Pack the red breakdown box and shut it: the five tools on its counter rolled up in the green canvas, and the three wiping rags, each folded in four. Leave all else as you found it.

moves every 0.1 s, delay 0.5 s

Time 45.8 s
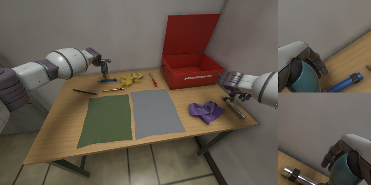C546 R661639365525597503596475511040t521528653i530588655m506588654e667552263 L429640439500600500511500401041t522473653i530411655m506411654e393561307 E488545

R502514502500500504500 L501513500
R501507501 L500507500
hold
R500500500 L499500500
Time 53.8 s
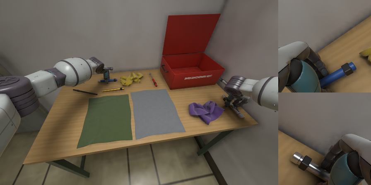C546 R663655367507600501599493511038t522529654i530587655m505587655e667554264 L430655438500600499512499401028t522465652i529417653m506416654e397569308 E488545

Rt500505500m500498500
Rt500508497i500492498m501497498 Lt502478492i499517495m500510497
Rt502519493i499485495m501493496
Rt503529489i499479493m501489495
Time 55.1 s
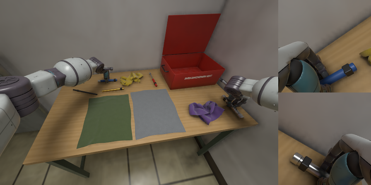C546 R663655367507600501599493511016t522540653i530576654m506576654e666554264 L430655438500600500511500401014t522457651i529424654m506422654e397569308 E488545

R497487500 L501488498e496490500
R498488500500499500500 L500489499
R499490500 L500490499
R499492499 L500493499
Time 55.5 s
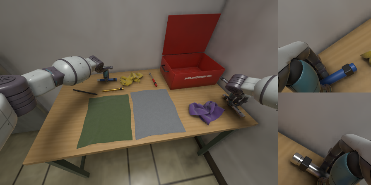C546 R663652366507600501599493512016t522540653i529576654m506576654e667553262 L430652438500600500512500401014t522458651i529423654m506422654e395567307 E488545

L500496499
hold
hold
hold
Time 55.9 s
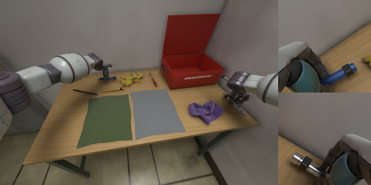C546 R662647366507600501599493513016t522540653i529576654m506576654e667552261 L430648437500600500512500401014t522458651i529424654m506422654e394564307 E488545

hold
R494492500500496500500 L501495492500499500500
R487484499500493500500 L503491483
R479475498500488500500 L505485472500498500500
R472472497500485499500 L506483465e470485483
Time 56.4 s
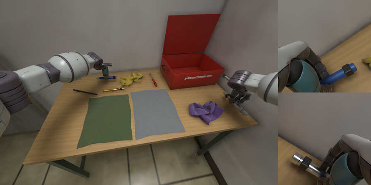C546 R662646366507600501599493514016t522540653i529576654m506576654e668551260 L430646437500600500512500401014t522458651i529424654m506422654e393563307 E488545

R468472497500484499500 L508483462500498499500e470484482
R465476497500483499500 L509487461e472487481
R464482496501483499500 L509493459e474492481
R463487496501483499500 L508496458e476494481
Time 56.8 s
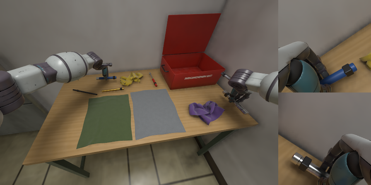C546 R658642366507600501598493520016t522540653i529576654m506576654e668550259 L431644433500600500513500401014t522458651i529423654m506422654e389562305 E488545

R460491495500483500500 L508499457e478497481
R459492495501483499500 L509500456e479498481
R457493493501483499500 L509501455e480499481
R456495493501483499500 L509502454e481499481
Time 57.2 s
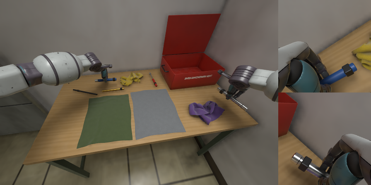C546 R646632365508600503590491542016t522540653i529576654m506576654e670546255 L434638418500600501515501401014t522458651i529424654m506422654e378556298 E488545

R455494494502483499500 L509500454e483498482
R454496493502483498500 L510502454
R453496492502483498500 L509502454
R452497493503483499500 L508502455e486501483
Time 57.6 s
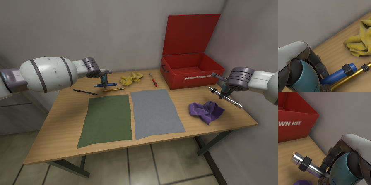C546 R630628364509599507578489562016t522540653i529576654m506576654e670544253 L437638400500600501515501401014t522458651i529424654m506422654e368555290 E488545

R452497493503484499500 L508502457e488500485
R452498492503484499500 L509502460e490500487
R453499491503484499500 L508503463e492502488
R454500491504485499500 L507503466e494502490
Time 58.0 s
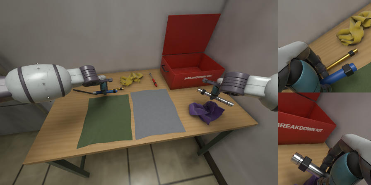C546 R612626361510599511561485578016t522540653i529576654m506576654e670545254 L440638382500600501515501401014t522458651i529424654m506422654e360555282 E488545

R456501492504486499500 L506504469
R457501492504487499500 L507506470499500500500
R458501492504487499500 L507508472
R458501492505487499500e492513517 L506510474
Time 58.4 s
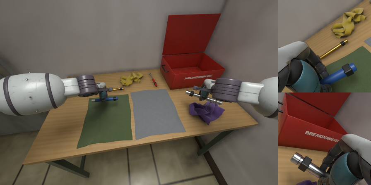C546 R592625358508598518541481589016t522540653i529576654m506576654e669548258 L444638365500600501515501401014t522458651i529424654m506422654e355555275 E488545

R458503492505488500500e491513519 L505512477
R459501492505488500500 L505513480
R462503492504489500500 L504515484e500507498
R467502494504491500500 L502514490e500505499
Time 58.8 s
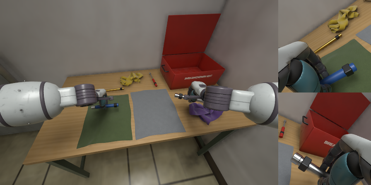C546 R575625356506597525523475594016t522540653i529576654m506576654e667554264 L446640353500600501515501401014t522458651i529424654m506422654e352557271 E488545

R474502495503493501500 L501512495499500500500
R480502496502494501500 L500512497
R483502496502495500500 L500511498
R484502496502496500500 L500513498
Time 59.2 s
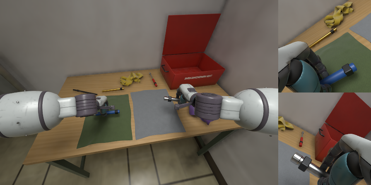C546 R558626353503595532507468595016t522540653i529576654m506576654e663559271 L448645344500600501515500401014t522458651i529424654m506422654e351561268 E488545

R487502496502497500500 L500511499
R490501497501497501500 L500509500
R494501498
hold
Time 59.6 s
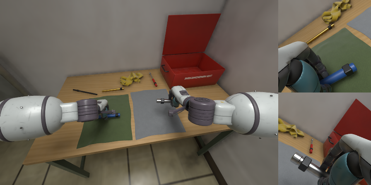C546 R548627351499593536498464593016t522540653i529576654m506576654e660565276 L448650342500600500515500401014t522458651i529424654m506422654e351563268 E488545

L500501499t503475491i500517494m501511496
hold
hold
Lt502478493i500515495m500509497
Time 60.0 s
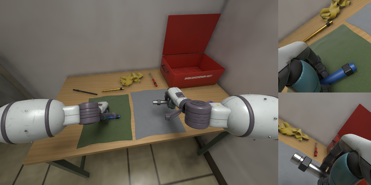C546 R542627350497593538494462592016t522540653i529576654m506576654e658568279 L448654341500600500515500401014t522458651i529424654m506422654e351566268 E488545

Lt500490498i500506498m500503499
Lt499505501i500496500m500496500
Lt499510501i500493501m500494500
Lt499510501i501493501m500494500
R500499500 Lt500508501
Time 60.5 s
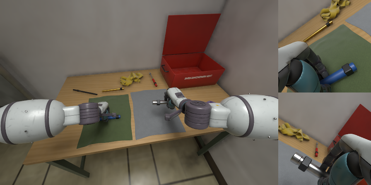C546 R542628350497593537494462592016t522540653i529576654m506576654e658568279 L448654341500600500515500401014t522458652i529424654m506423654e351566268 E488545

Lt500506501i500494501
hold
Lt500503500i500496500
Li500496500
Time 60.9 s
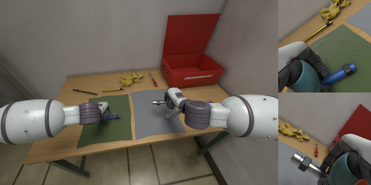C546 R542628350497593537494462592016t522540653i529576654m506576654e658568279 L448654341500600500515500401021t522462653i529421654m506419654e351566268 E488545

hold
Lt500499500
Lt500494499i500503500m500501500
Lt501488498i500507499m500503499
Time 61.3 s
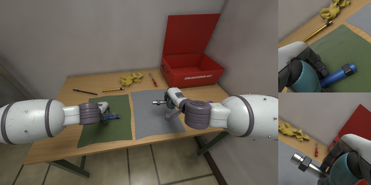C546 R542628350497593537494462592016t522540653i529576654m506576654e658568279 L448654341500600500515500401032t521469653i530417655m506416654e351566268 E488545

Lt501484497i500509498m500505499
L500501500t501490498
Lt500497500i500502500
L500500500t500505501i500498501m500500501
L500497500t500506501m500499501
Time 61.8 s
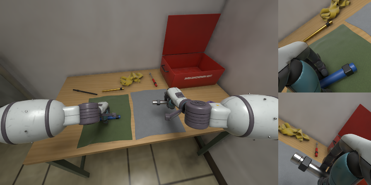C546 R542628350497593537494462592016t522540653i529576654m506576654e658568279 L448654341500600500515500401032t521468653i530415654m506416654e351566268 E488545

L500492500t500506501i500497501m500498501
L500484501t499506501i500496501m500497500e498489500
L500477501t499506501i500496500m500496500e498485501
L498471506e497482501
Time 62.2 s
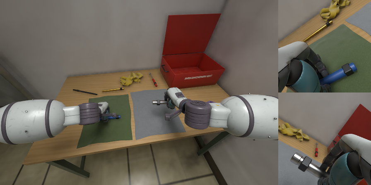C546 R542628350497593537494462592016t522540653i529576654m506576654e658568279 L448655341500600500515500401017t522458652i530421653m506419654e351566268 E488545

L496469513m500499500e497482501
L493469524e500481504
L490474535e503483507
L487480543e505486510
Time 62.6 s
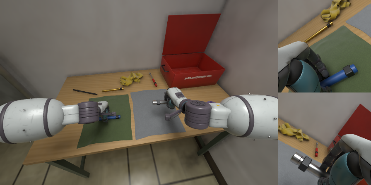C546 R542628350497593537494462592016t522540653i529576654m506576654e658568279 L449652341500600500515500401026t522465653i530418655m506417655e351565268 E488545

L487483547e507489512
L487487548e508491513
L488490548501500500500e510494515
L490494547e512496517
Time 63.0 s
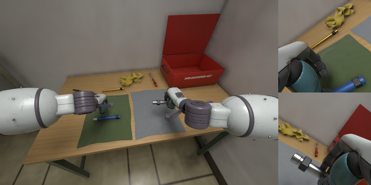C546 R542627350497593538494462592016t522540653i529576654m506576654e658568279 L447640346500600500515500401033t521469653i530415654m506415655e350557268 E488545

L493498543e514499518
L497500541e516501519
L501503539501499500500e518503521
L505507538e520506522
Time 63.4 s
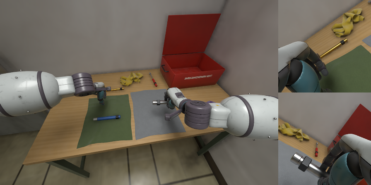C546 R542628350497593537494462592016t522540653i529576654m506576654e658568279 L442633364500600499515499401033t521469653i530415654m506415654e353552273 E488545

L508508537501499500500e523506524
L510509537e524506523
L511512535501499501500e526508524
L511512531501498501500e525509522
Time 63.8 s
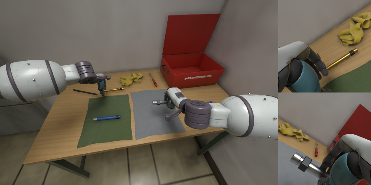C546 R542628350497593538494462592016t522540653i529576654m506576654e658568279 L439631382500600499515499401033t521469653i530415654m506415654e359551280 E488545

L510511525e521509517
L507508516e513506510
L503504507
L500502501501500500500
